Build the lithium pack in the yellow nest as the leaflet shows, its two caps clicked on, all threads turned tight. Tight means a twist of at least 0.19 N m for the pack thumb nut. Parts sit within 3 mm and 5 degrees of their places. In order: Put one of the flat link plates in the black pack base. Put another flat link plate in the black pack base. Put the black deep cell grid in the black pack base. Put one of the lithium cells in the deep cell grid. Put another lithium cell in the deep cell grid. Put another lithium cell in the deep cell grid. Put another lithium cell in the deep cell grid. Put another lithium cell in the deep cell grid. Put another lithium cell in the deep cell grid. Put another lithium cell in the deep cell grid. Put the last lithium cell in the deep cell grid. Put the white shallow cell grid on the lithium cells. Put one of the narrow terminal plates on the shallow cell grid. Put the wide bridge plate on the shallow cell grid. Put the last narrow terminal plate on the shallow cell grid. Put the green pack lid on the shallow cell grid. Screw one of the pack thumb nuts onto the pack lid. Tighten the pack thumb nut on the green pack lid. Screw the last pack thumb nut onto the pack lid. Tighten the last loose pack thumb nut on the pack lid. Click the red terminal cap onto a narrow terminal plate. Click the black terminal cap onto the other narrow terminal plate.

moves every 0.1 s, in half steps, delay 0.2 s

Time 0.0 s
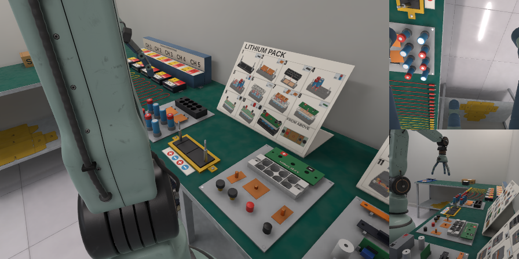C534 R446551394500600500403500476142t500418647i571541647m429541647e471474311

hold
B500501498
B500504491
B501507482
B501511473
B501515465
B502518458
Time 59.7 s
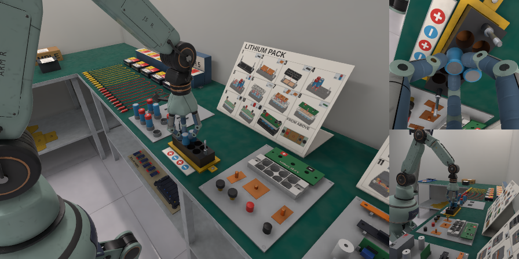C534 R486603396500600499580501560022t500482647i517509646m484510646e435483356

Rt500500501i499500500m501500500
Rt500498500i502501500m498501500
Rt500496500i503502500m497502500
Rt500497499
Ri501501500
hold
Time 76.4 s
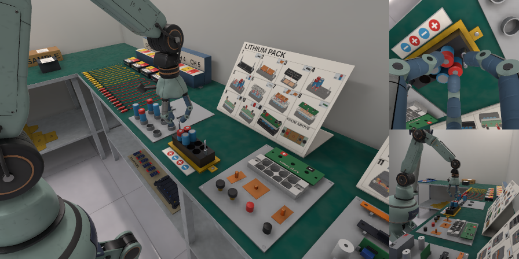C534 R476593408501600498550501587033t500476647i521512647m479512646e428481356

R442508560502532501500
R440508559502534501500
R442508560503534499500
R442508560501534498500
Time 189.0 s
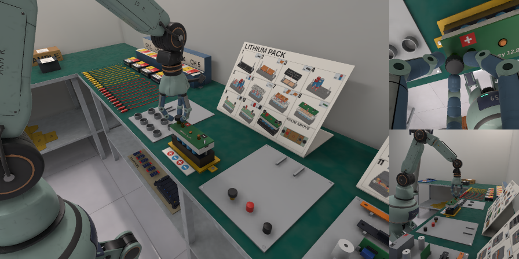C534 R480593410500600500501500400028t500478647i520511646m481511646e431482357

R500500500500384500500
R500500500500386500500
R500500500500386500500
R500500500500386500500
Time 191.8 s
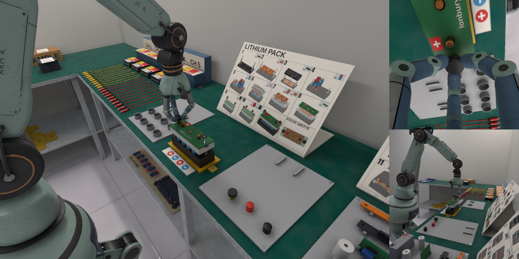C534 R480594410501600500401500513017t500484646i515509645m486508646e431482357

R498498499500588500500
R498498499500608500500m532480472
R498498499500610500500
R498498499500612500500
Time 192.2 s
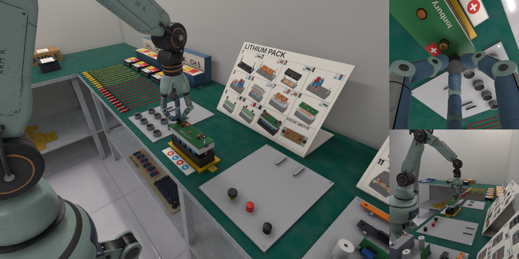C534 R481594410501600500422500563017t500484646i515508645m487509646e431482357

R497498501500612500500
R499498502500614500500
R499498502500612500500
R499498502500614500500
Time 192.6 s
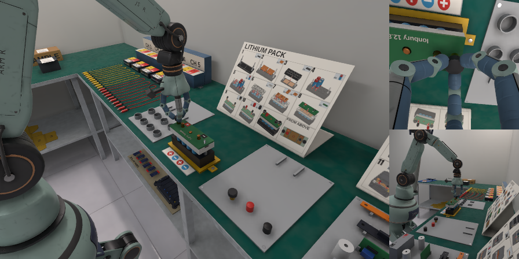C534 R481594409501600500494500600017t500484646i515508645m487508646e431482357

R499498502503614499500
R499498502501612498500
R499498502500610500500m532479472
R499498502500612500500
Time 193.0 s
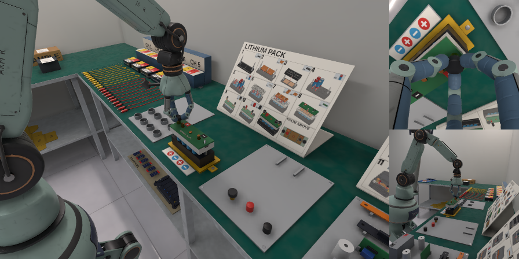C534 R480594409500600500571500570017t500484646i515508645m487509646e431482357

R499498502501612498500
R501498503501612498500
R501498503501606498500
R501498503500566500500
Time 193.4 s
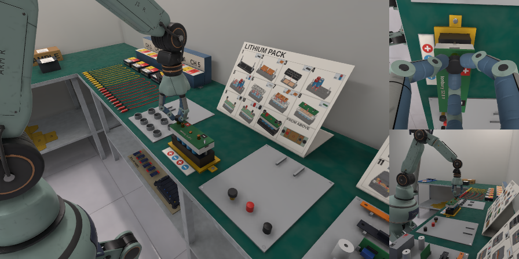C534 R480594409500600500599500484017t500484646i515508645m487509646e431482357

hold
Ri466483472m531477472
hold
R500498500501504498500
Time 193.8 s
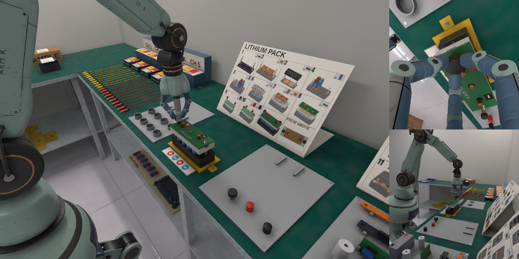C534 R480594409500600500594500465017t500484646i515508645m487509646e431482357

R500498500501522498500
R500498500500540500500
R500498500500550500500
R500498500500554500500
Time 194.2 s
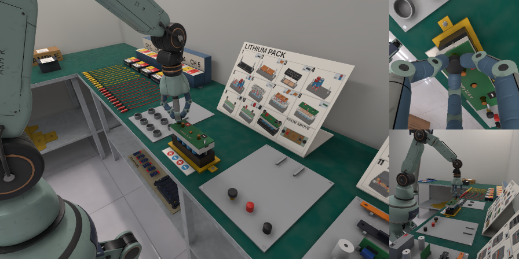C534 R480594409500600500587500451017t500484646i515508645m487509646e431482357

R500498500500554500500
R500498500500552500500
R500498500500552500500i465484473m530476473
R502498501500550500500
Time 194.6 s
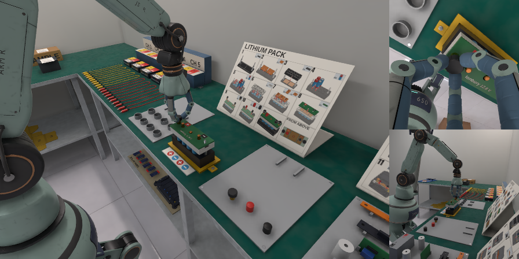C534 R480594409500600500562500421016t500484646i516507645m488509645e431482357

R502498501500544500500i463486473m528475473
R500498500500536500500
R500498500501530498500
R500498500500530500500
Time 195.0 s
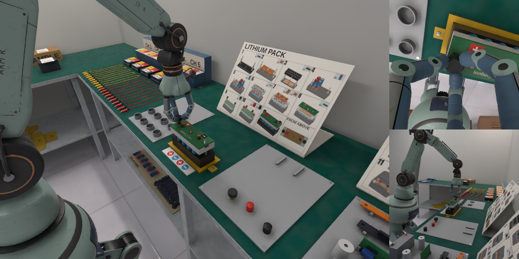C534 R480594410500600500531500405016t500484646i516507645m488509645e431482357

R500498500500532500500t501528483i463487472
R500498500500532500500
R500498500500530500500t501527483i462488472m527473473
R500498500500530500500
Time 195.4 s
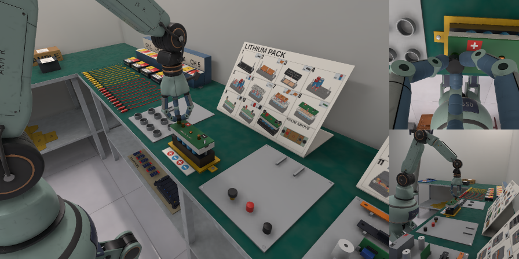C534 R480594410500600501509501400016t500484646i517506645m489510645e431482357

R500498500500530500500
R501498498500532500500t501527483i461490472m525472473
R501498498500532500500
R500498500500532500500
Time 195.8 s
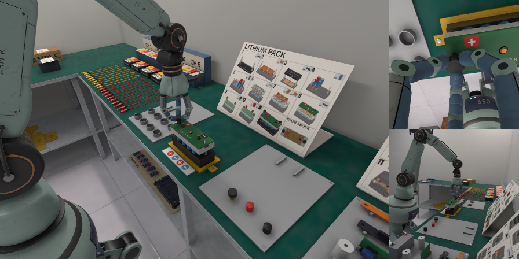C534 R480594410500600501490501401016t500484646i517505645m489510645e431482357

R500498500500532500500t501528483m525470473
R501498498500530500500t501527483i460491472
Rt501527482i460491471m524470472
R501498498497508501500t501528482i460492471m524469472
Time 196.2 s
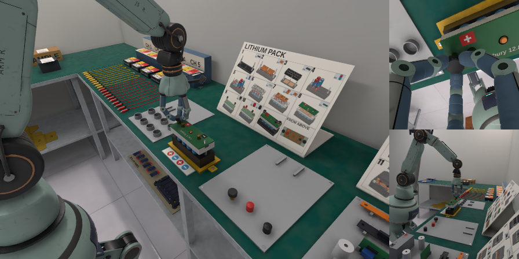C534 R480594410501600501469501405016t500484646i517505645m489510645e431482357

Rt501528483
R500498500500502500500t502528483i459493471
Rt502527483m524468472
Rt502527483
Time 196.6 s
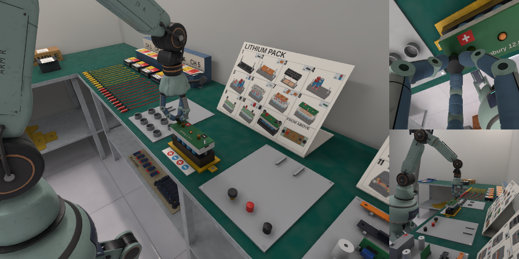C534 R480594410500600500466500406016t500484646i517506645m489510645e431482357

Rt502528483
Rt502528483i459493471
R501496498t502527483m524468472
Rt502527483i459493471m524467471
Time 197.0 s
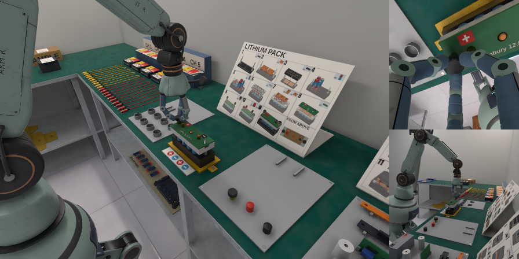C534 R480594410500600500466500406016t500484646i516506645m488510645e431482357

Rt502528483
Rt502528483i459494471
Rt502528483
Rt502528483
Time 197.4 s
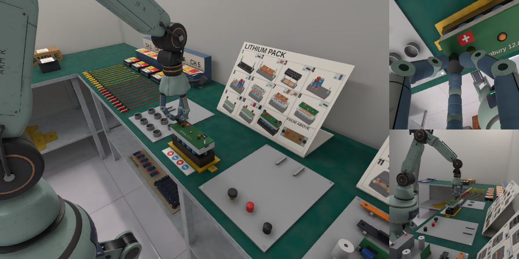C534 R480594410500600500467500406016t500484646i516507645m487509646e431482357

Rt501515493i477496488m518484487
Rt500500499i500499500m501500500
Rt500498500i502500500m499501500
Rt500496500i503502500m497501500
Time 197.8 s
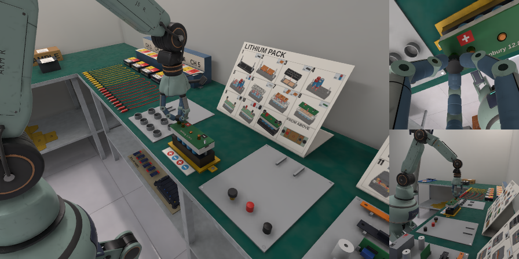C534 R480594410500600500466500406018t500483646i517507646m487509646e431482357

Ri503502499m497501499
Ri502502500
Rt500499500i500501500m497501500
Rt500498500i500501501m497501501
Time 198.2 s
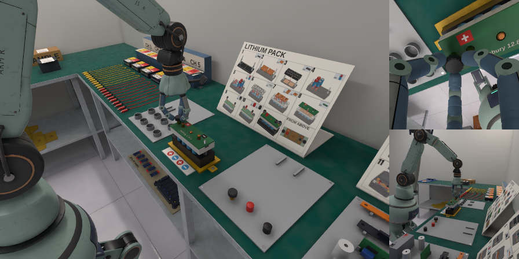C534 R480593410500600500466500406026t500479646i520509646m484511646e431482357

Ri500502501m497501501
hold
Rt500499500
Rm499500500
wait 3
R500502500
hold
hold
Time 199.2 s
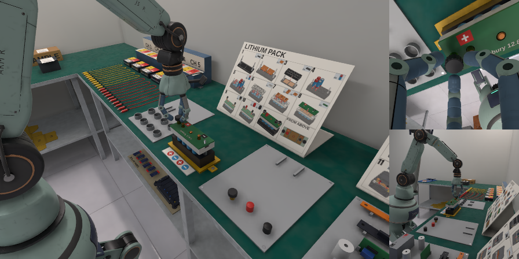C534 R480593410500600500466500406030t500477646i520511647m480512647e431482357

hold
R505482489
R513468477500492500500t500497500i503502500m497501500
R522474462500456500500
R530490450500420500500m498501500
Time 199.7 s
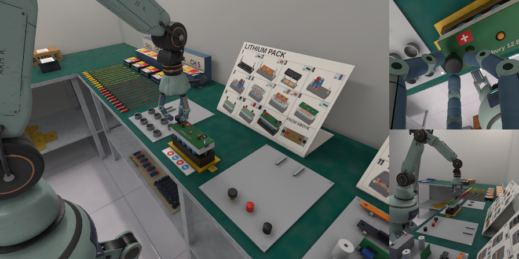C534 R481591408501600500466500406031t500477646i520511647m480512647e430481355

R535498444500402500500
R534500441500398500500
R533500443500398500500
R535500444498400499500
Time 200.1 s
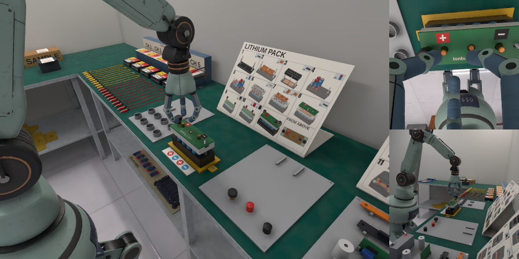C534 R488589397500600501525501403036t500474646i523513647m478513647e430480351

R535500444498398499500
R535500444498396499500
R533500443498398499500
R533500443500398500500
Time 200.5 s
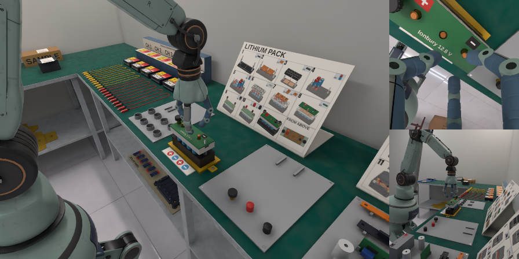C534 R496589383500600501589500455036t500474646i523513647m478513647e431480349

R535504444499398502500
R535508444498398499500
R535512444498398499500
R531516446498400499500
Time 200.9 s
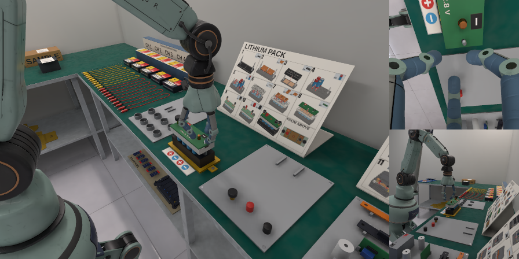C534 R503589372500600501598500520036t500474646i523513647m478513647e434480347

R531522446500398500500
R531526446500398500500
R531526449498400499500
R530528450498398499500
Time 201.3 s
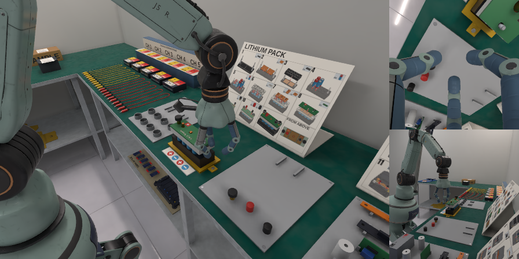C534 R510593360500600501558499582036t500474646i523513647m478513647e440483346

R529530452498398499500
R527536455500400500500
R518540469500398500500
R511540483498404499500
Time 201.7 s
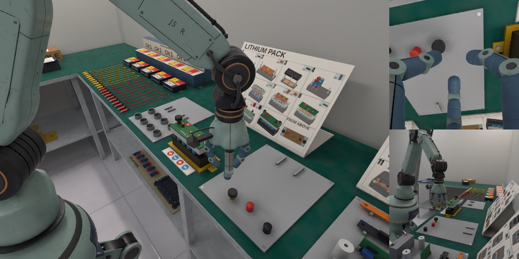C534 R516600349500600500486500599036t500474646i523513647m478513647e448486344

R503524492499440497500
hold
R500500500500496500500
hold
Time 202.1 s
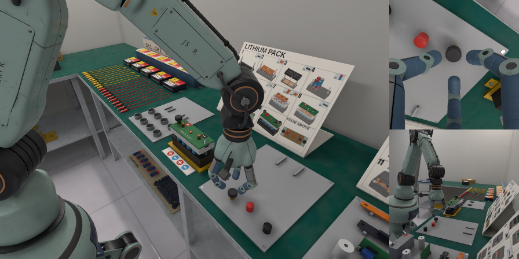C534 R518606346500600500436500577036t500474646i523513647m478513647e451488343

hold
R500510500
R500522500
R500528500
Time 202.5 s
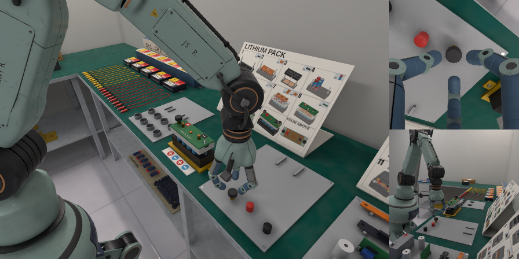C534 R518607346500600500436500576036t500474646i523513647m478513647e452489344

R500528500t500504500i495498500m504497500
R500522500
R500510500t500504500i495497500m504497500
R500504500t500504500i495497500m505498500
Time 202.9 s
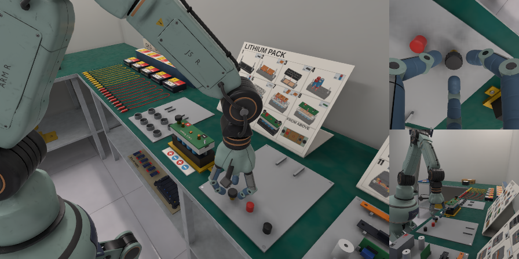C534 R518612346500600500436500577032t500476646i521512647m479512647e455491344

Rt500504500i496497500m505498500
Rt500504500i495497500m505498500
Rt500501500i499499499m501499499
Rt500504498i494496496m506496497
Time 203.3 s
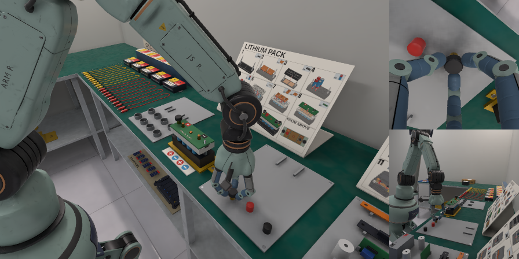C534 R518613346500600500436500577022t500480647i516509647m484509647e455491344

Rt500508496i489493493m511494494
Rt500511495i486492492m514492492
hold
hold
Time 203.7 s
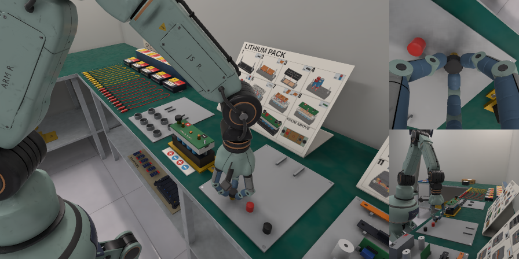C534 R518613346500600500436500577019t500481646i515508646m485509646e455491344

Ri487493494m512493494
hold
hold
R500480500500490500500
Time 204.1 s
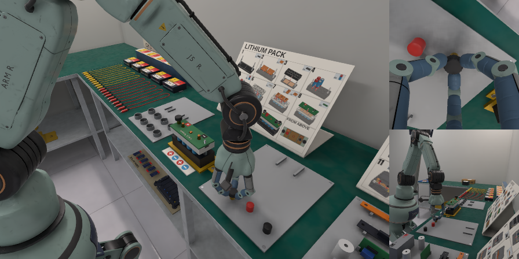C534 R518613346500600500436500577019t500481646i514508646m485509646e455491344

R500458500500480500500
R500432500500478500500
R499414502500478500500
R495406511500476500500
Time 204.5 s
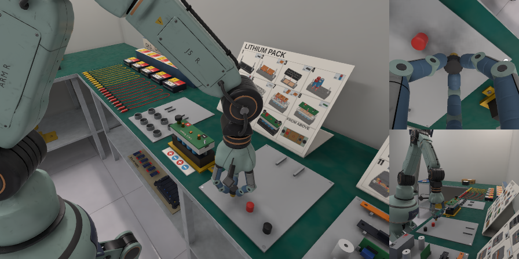C534 R518607346500600500429500570019t500481646i514509646m485509646e450488343

R487410527500476500500
R475438553500478500500
R465464575499478502500
R459486588499476502500
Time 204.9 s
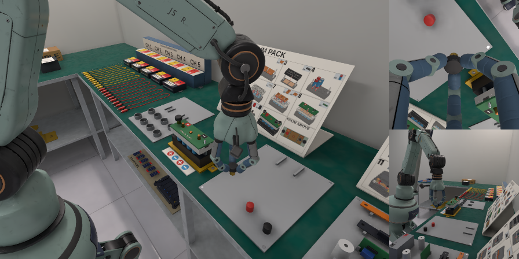C534 R515587352501600500417501555019t500481646i514509646m485509646e439482344

R457496591502476501500
R458500590502478501500
R460500584500478500500
R469506566502478501500
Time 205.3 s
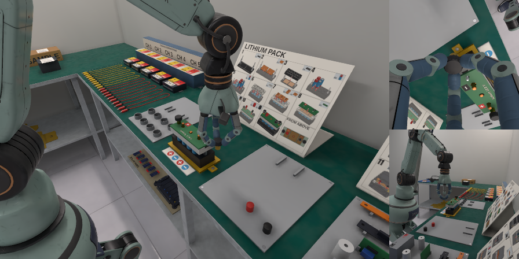C534 R507585369500600500409500542019t500481646i514509646m485509646e434480347

R480508542502478501500
R492506519
hold
Ri488492493m512492493
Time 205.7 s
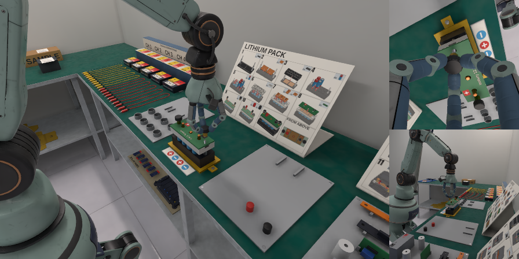C534 R501586381500600500404500527019t500481646i514509646m485509646e433481349

R500500500
R500502500
R501512498
R501522498
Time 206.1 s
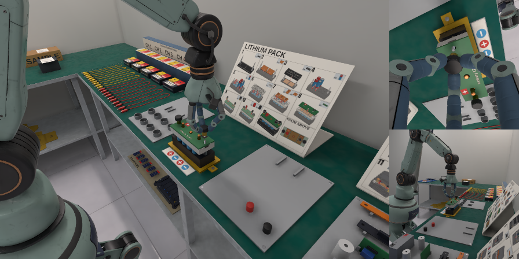C534 R501586381500600500404500527019t500481646i514508646m485508646e433481349

R501524498
R501520498
R500518500
R500514500
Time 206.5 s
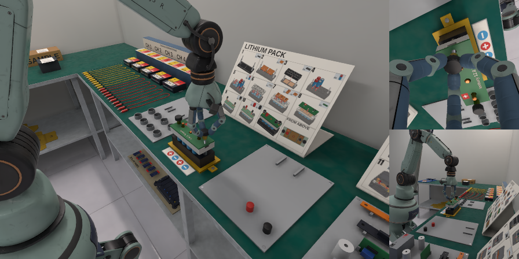C534 R502590381500600500404500527019t500481646i514508646m485508646e435482350

R500508500
hold
hold
R502502501500546500500
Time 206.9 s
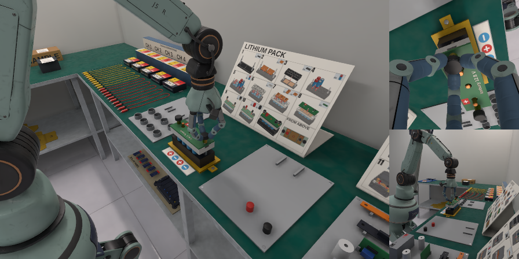C534 R502593381500600500404500527019t500482646i514508646m485508646e436482351

R502502501500592500500
R500502500500608500500
R500502500500610500500
R500502500500614500500t500510495m511491494
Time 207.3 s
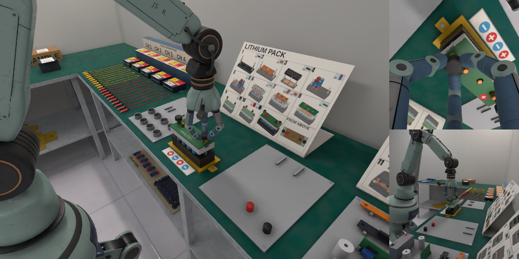C534 R502593381500600500438500578019t500482646i515508646m486509646e436482351

R500502500500614500500
R500502500500614500500
R500502500500612500500
R500502500500610500500
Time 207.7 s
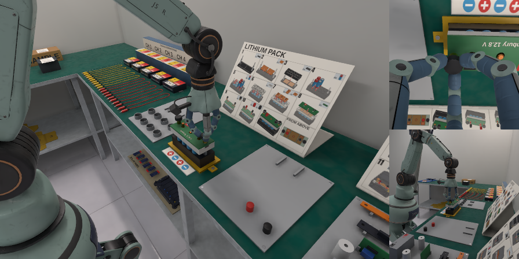C534 R502593381501600500507500600019t500482646i515508646m486509646e436482351

R500502500500612500500
R500502500500612500500i487494494m510490494
R500502500500610500500
R500502500500612500500
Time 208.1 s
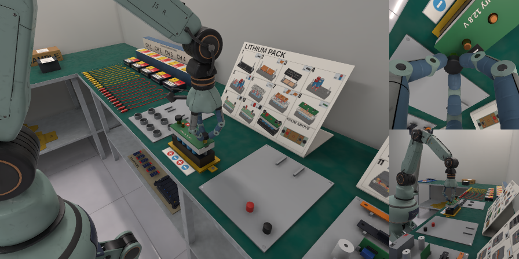C534 R502593381501600500578500562019t500482646i515508646m486509646e436482351

R500502500500612500500
R500502500501612498500
R500502500501614498500
R500502500500612500500
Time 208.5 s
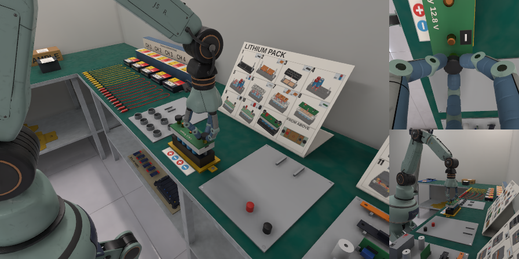C534 R502593381501600500599499484019t500482646i514508646m485508646e436482351

R500502500500614500500
R499502502500612500500
R499502502501610498500
R500502500501610498500
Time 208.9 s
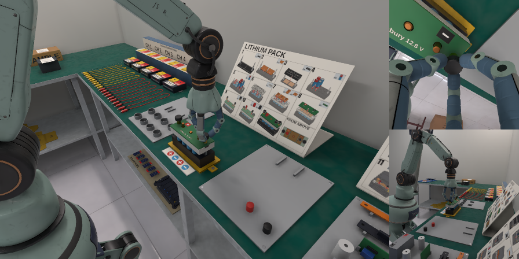C534 R502593381500600500554500416019t500482645i514508646m485508646e436482351

R499502502500612500500
R499502502500614500500
R500502500500612500500
R499502502501612498500
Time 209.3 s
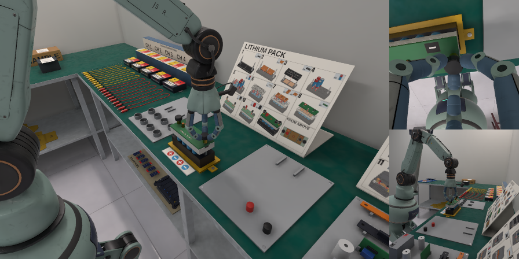C534 R502593381500600500475500403019t500482645i514508646m485508646e436482351

R501502503501606498500
R502502501500566500500
hold
hold
